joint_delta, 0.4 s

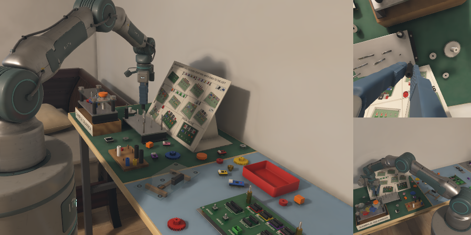R joints -64 60 57 0 62 70, 355 652 901, 1 0 -100, 10 99 0, 14. Torso joints 199. Base. Camera 355 -786 1363, 10 93 -35, 100 -9 5

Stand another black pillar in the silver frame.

R500524501500474498495
